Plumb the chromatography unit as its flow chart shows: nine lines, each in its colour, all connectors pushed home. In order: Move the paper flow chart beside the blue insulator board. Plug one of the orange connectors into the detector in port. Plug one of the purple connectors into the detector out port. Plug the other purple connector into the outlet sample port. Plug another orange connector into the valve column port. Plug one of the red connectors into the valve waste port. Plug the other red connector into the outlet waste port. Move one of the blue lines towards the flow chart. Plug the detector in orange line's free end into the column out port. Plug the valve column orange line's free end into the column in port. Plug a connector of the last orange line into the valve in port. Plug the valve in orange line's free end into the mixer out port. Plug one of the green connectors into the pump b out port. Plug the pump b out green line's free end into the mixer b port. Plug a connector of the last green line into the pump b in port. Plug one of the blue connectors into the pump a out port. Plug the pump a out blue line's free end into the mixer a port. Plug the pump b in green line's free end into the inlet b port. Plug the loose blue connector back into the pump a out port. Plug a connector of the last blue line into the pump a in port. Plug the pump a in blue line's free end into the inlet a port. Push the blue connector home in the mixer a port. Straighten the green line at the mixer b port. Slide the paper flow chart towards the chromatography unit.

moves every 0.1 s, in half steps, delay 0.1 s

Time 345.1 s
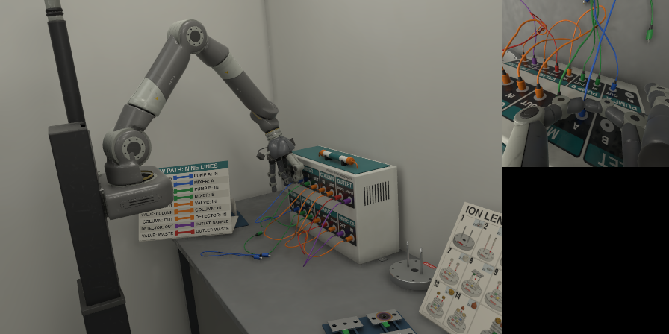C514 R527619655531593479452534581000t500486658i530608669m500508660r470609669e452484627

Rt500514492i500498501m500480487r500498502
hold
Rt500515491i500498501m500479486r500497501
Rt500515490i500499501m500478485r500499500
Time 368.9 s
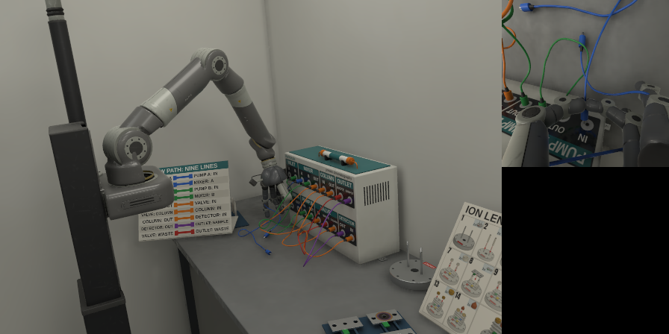C514 R515651673519595476459530586000t500489658i530595676m500509660r470583681e465507644

R497514524
R496510524490494498500
R493508525491490494500
R493504527492488490500
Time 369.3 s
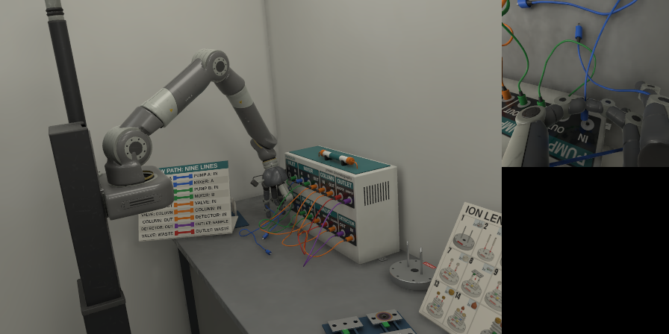C514 R516652674520595477459529586000t500489658i530595676m500509660r470582681e465508643

R490502529494486487500
R490502529494488487500
R491502527492488490500
R491506527491490494500
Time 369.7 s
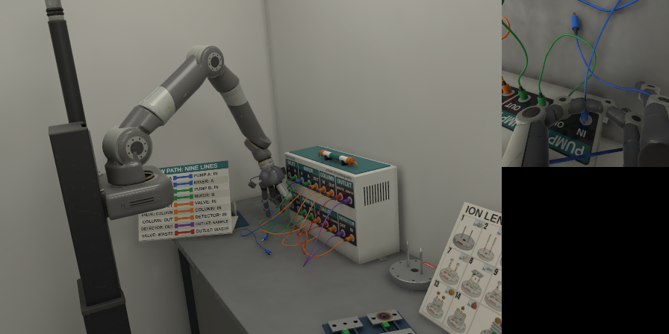C514 R516650675528594482457529585000t500489658i530595676m500509660r470582681e461504645

hold
hold
hold
R490508522
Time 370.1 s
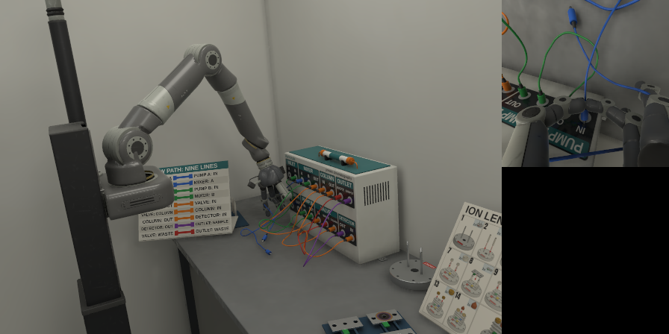C514 R516650675530594483455529585000t500489658i530595676m500509660r470582681e459503646

R488508522
R484510519
R481510517
R479510514487498502500
